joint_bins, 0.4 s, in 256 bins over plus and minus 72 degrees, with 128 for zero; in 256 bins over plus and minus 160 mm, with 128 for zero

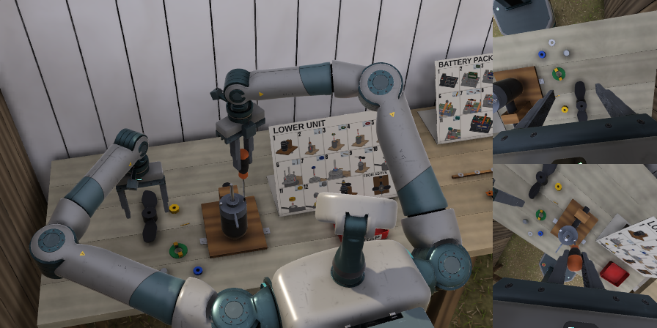R joints 127 1 -108 81 -50 82 47, 561 90 1167, 0 0 -100, 39 -92 0, 29. L joints 102 57 -93 101 -82 96 -141, 590 375 1028, 0 0 -100, 9 100 0, 99. Torso joints 685. Camera -557 356 2287, 69 -17 -70, -27 -96 -3

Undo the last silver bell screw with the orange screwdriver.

119 130 142 128 116 138 50 0 128 128 128 128 128 128 128 196 127
